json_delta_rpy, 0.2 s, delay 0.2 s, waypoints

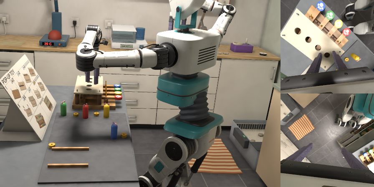R 346 -371 312, 0 0 -100, 0 100 0, 128. L 440 262 139, 0 0 -100, -100 -8 0, 47. Base. Camera -763 1410 693, 57 -75 -35, -78 -63 7

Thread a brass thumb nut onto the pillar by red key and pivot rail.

{"right": {"position": {"x": -0.5, "y": -1.0, "z": 0.2}, "rotation": {"roll": -0.1, "pitch": -0.1, "yaw": 0.0}}, "left": {"position": {"x": -59.4, "y": 39.8, "z": 0.4}, "rotation": {"roll": 0.2, "pitch": 0.4, "yaw": 45.1}}}
